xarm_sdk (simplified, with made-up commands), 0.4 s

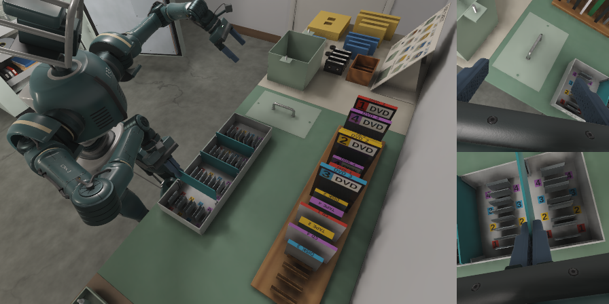R 376 -118 132, 55 -19 -81, -33 -95 0, 3. L 484 380 294, 70 0 -71, -1 -100 0, 110. Base. Camera 708 -553 892, -20 58 -79, 97 23 -7
right.set_servo_cartesian([375.9, -118.4, 132.0, -179.7, -35.8, -19.2])
right.set_gripper_position(20)
left.set_servo_cartesian([483.9, 380.5, 293.5, -179.8, -44.7, -0.5])
left.set_gripper_position(850)
base.move(0.0, 0.0, 0.0)

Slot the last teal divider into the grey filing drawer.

right.set_servo_cartesian([376.8, -118.3, 116.1, -179.7, -35.9, -19.2])
right.set_gripper_position(0)
base.move(-0.1, 0.1, 0.0)
